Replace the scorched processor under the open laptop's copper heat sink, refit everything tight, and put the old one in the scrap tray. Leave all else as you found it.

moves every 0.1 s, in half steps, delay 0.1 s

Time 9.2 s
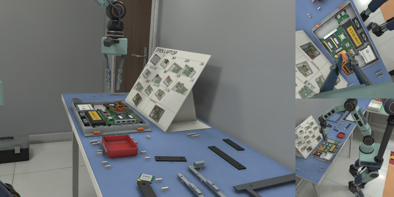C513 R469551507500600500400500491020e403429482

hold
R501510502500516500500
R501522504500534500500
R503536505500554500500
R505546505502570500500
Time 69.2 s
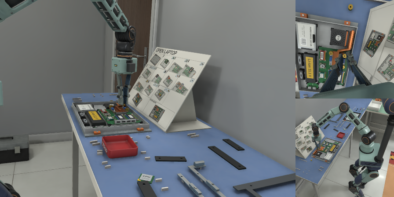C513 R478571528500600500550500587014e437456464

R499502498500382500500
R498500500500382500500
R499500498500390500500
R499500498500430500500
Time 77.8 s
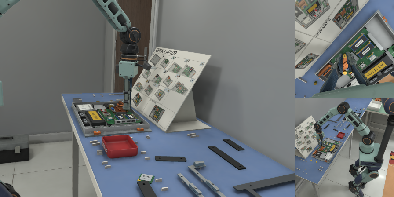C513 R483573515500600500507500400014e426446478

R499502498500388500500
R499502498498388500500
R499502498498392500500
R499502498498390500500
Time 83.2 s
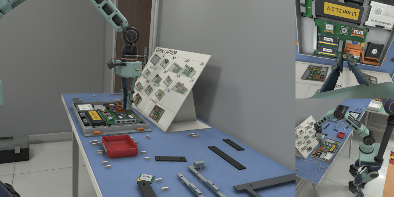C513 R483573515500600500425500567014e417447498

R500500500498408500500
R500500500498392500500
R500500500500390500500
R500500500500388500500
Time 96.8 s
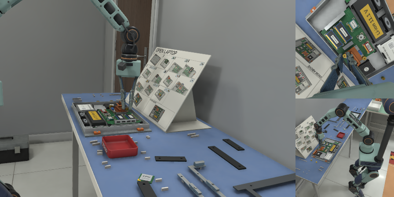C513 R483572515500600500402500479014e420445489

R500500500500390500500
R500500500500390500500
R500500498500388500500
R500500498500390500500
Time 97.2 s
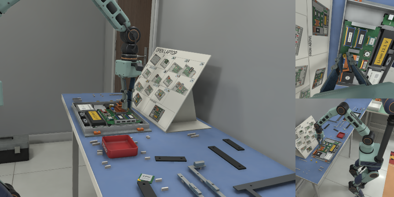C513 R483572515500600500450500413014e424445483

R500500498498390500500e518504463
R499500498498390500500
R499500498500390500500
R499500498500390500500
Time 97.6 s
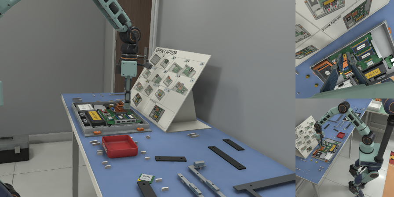C513 R483572515500600500530500405014e427446475

R499502498500390500500
R499502498498390500500
R499502498498388500500
R499502498498392500500e520516464
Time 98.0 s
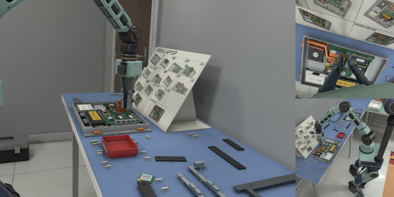C513 R483572515500600500591500459014e431448468

R499502498498390500500
R499502498500388500500
R499502498500390500500
R499502498500390500500
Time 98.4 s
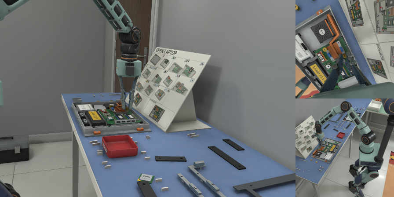C513 R483572515500600500595500530014e434451462

R499502498498390500500
R499502496498394500500
R501502496500420500500
R501502496500452500510
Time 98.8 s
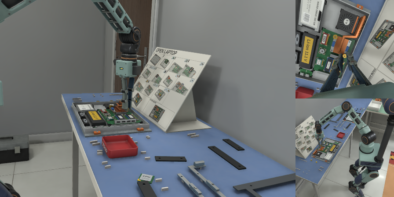C513 R483572515500600500541499591014e437456456

R500502498500480500506
hold
R498502500500500500500
hold
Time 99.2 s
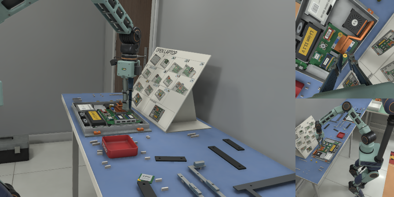C513 R483572515500600500533499594020e438456455

hold
hold
R500500502500546502500e498496510
R500500502500592502500
R500500500500610500500
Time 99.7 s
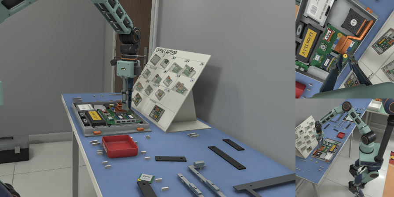C513 R483572515500600500553500585020e437455457

R500498500500612500500
R500498500500612500500
R502500500500610500500e485484527
R500500500500612500500
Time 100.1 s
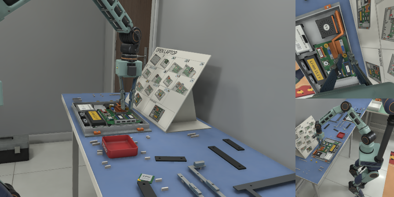C513 R483572515500600500599500517020e433451464

R500500500500610500500
R500500502500610500500
R500498500500610500500
R500498500502612500500
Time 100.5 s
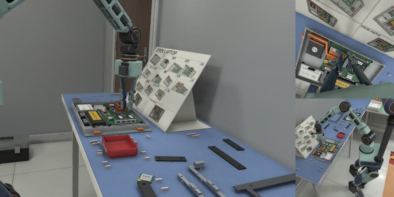C513 R483572515500600500579500439020e429448472

R500500500502612500500e485492527
R500500500500610500500
R500500500500610500500
R500500502500610500500
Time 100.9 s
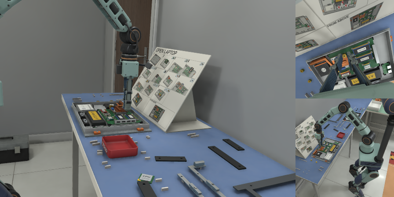C513 R483572515500600500508500400020e426446478

R500500500500612500500
R500500500500610500500
R500500500502608500500e489498526
R500500500502610500500
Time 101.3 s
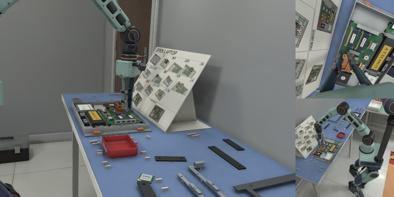C513 R483572515500600500431500427020e422445485

R500500500500612502500
R500500502500610502500
R500500500500604500500
R500500498500576500500
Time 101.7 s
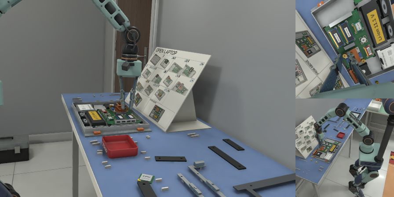C513 R483572515500600500400500503020e419446493

R500500500500546500500
R500502500500522500500
hold
hold
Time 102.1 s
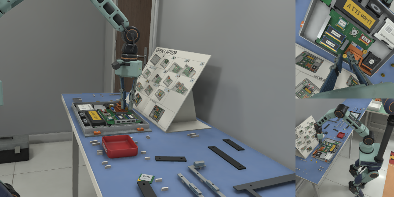C513 R483572515500600500406500533020e418446495

R500500500500498500480
hold
hold
hold
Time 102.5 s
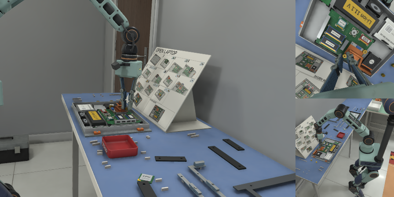C513 R483572515500600500405500532015e418446495

hold
hold
hold
hold
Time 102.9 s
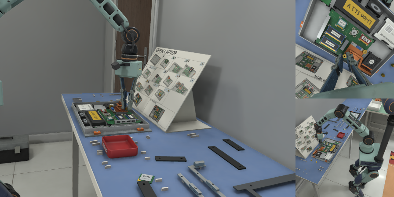C513 R483573515500600500405500532014e418446495

R500498500500454500500
R500498500498408500500e515496467
R500498500498392500500
R500498500500390500500
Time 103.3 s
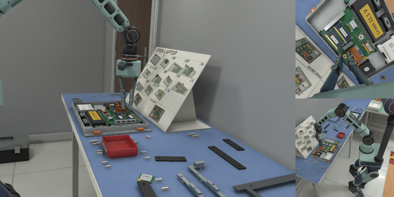C513 R483572515500600499401500489014e420446491

R500498500502390500500
R500498500500390500500
R500498500500390500500
R499498498500390500500
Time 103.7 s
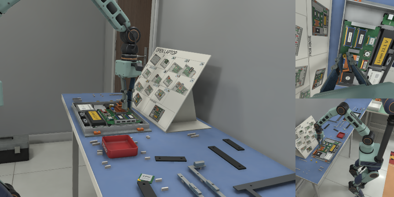C513 R483572515500600500450500413014e424446483

R499498498500392500500
R499498498500390500500
R499498498500390500500e520508462
R499498498498390500500
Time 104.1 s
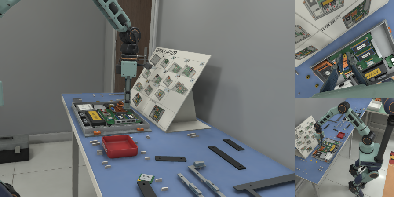C513 R483572515500600500519500402014e426446477

R499498498498390500500
R499498498498388500500
R499498498500390500500
R499498498500390500500e520514464
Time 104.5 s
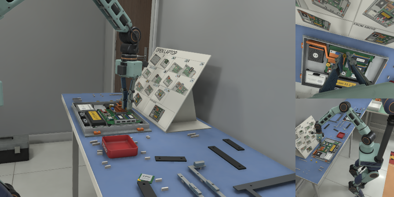C513 R483572515500600501590500457014e431448468

R499498498498390500500
R500500498498396500500
R500502498500422500500
R500500498500452500500
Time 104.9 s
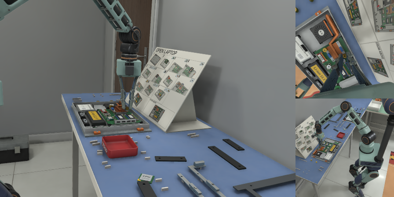C513 R483572515500600501596500528014e434451462

R499498498500478500500
hold
hold
R498490500498506500500
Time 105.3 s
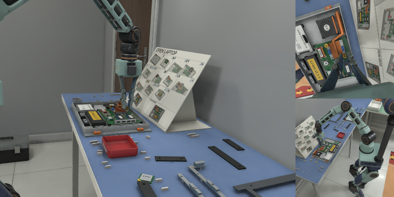C513 R483572515500600501593499538014e434451461

R495480503498514500500
R477474517500528502500
R458478535500540502500
R437486552500544500500e473474534
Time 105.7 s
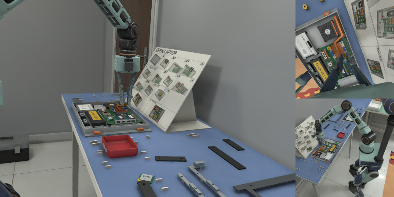C513 R478567519500600500598500519014e430447464

R424494561500542500500
R420498562500544500500
R422500565500550500500
R422500565501552502500
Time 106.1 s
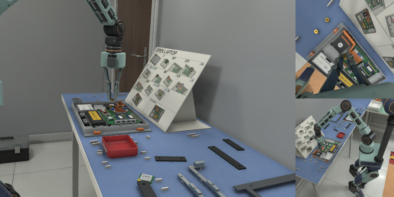C513 R461566532501600500599499484014e423442475

R422500563501550502500
R422500565502550500500
R419504566500552500500
R425518559500554502500
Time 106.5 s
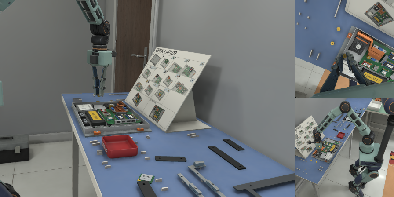C513 R447567544500600500588500453014e417439484

R432532555501558502500
R453546538502554500500
R477550519500544500500
R490542506500528500500
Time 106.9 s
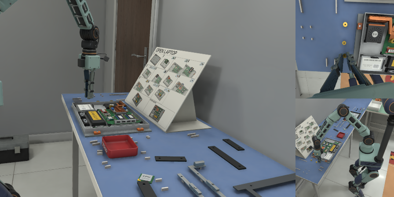C513 R434576554500600500560500420014e411442498

R500524502
R500512500
R500504500500500500510
R500502500500500500508
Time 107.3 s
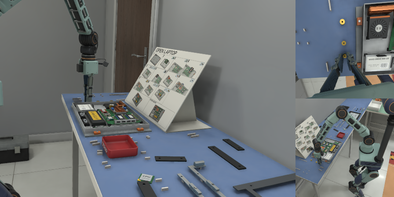C513 R434579555500600500556500417015e411444500

hold
hold
hold
hold
R500486500500512500500e501494490
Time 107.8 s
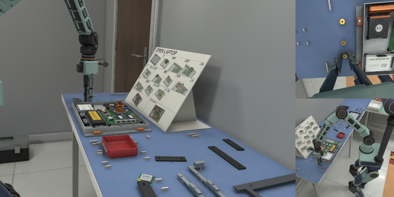C513 R434579555500600500556500417022e411444500

R502472499500528500500e491484487
R506462493500558500500
R509458490502584500500
R517460482502594500500
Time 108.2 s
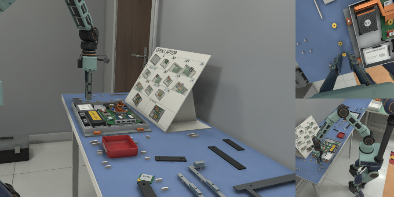C513 R435572554500600500518500402022e406439498

R525468475500594502500
R533478467500596502500
R539486462500596500500
R544492456500596500500
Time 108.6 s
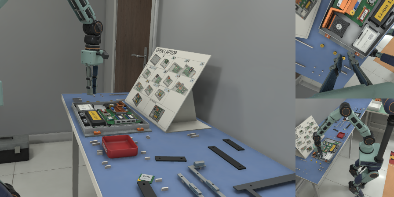C513 R442566547500600500449500414022e402435497

R547496452500596500500
R547500452500594500500e505500495
R547500452500594500500
R550502449500590500500
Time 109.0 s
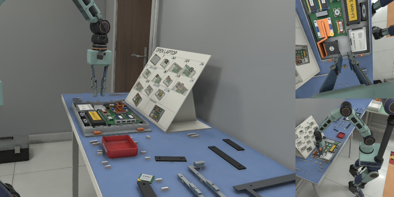C513 R452566536500600500405500470022e402435496

R551502447500586500500
R553504447500590500500
R547506452500594500500
R534510465500588500500
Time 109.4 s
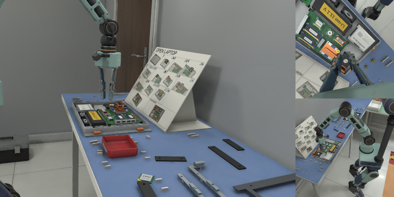C513 R463567525500600500407500537022e404437496

R519512482500576500500
R508508492500550500500
R503502497498524500500
hold
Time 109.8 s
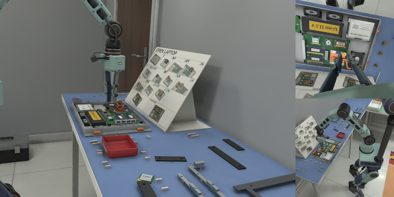C513 R465568522500600500429500570022e404439499

hold
hold
hold
hold
R500512498
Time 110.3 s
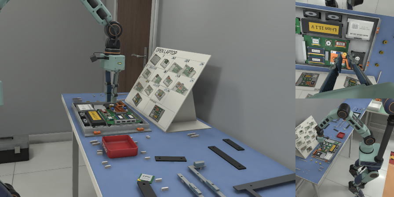C513 R465568522500600500429500570022e404439500

R500524498
R502524500
R500514500
R500508500
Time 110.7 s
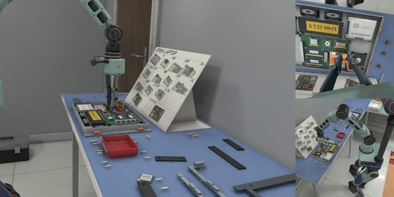C513 R466573522500600500429500570022e406441501

hold
R500504500500500500478
hold
hold
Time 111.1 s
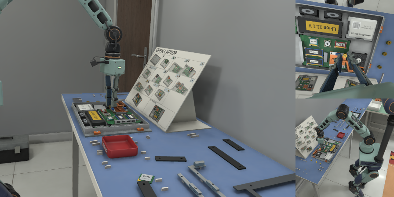C513 R465573522500600500429500570015e406441501

hold
hold
hold
hold
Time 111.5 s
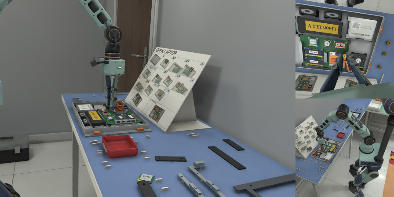C513 R465573522500600500429500570014e406441501

hold
R500502498500454500500
R500502498500406500500e524494465
R500502498500390500500
R500502498500388500500
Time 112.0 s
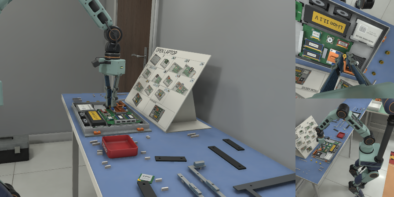C513 R465573522500600500405500533014e409440496

R500502498500388500500
R500502498500386500500
R500502498500386500500
R500502498500386500500
